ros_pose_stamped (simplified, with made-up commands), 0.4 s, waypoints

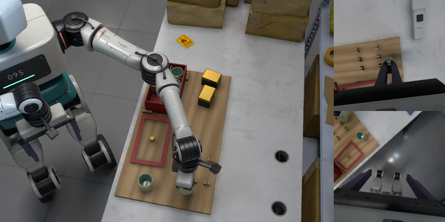R 373 17 261, 0 0 -100, 0 -100 0, 128. L 619 330 83, 0 0 -100, 75 -67 0, 13. Base. Camera 1016 66 1272, -48 25 -84, 50 87 -3
right_pose: {position: {x: 0.3729, y: 0.0168, z: 0.2609}, orientation: {x: -1.000, y: 0.000, z: 0.000, w: 0.001}}
right_gripper: {position: 0.1280}
left_pose: {position: {x: 0.6191, y: 0.3301, z: 0.0831}, orientation: {x: 0.913, y: 0.408, z: 0.001, w: 0.002}}
left_gripper: {position: 0.0125}
base: {forward: 0.0000, left: 0.0000, turn_left: 0.000}

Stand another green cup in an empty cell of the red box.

right_pose: {position: {x: 0.3727, y: 0.0170, z: 0.2610}, orientation: {x: -1.000, y: 0.001, z: -0.001, w: 0.001}}
left_pose: {position: {x: 0.5246, y: 0.3612, z: 0.1317}, orientation: {x: 0.913, y: 0.409, z: -0.001, w: 0.002}}
left_gripper: {position: 0.0137}
base: {forward: 0.0002, left: 0.0000, turn_left: 0.000}
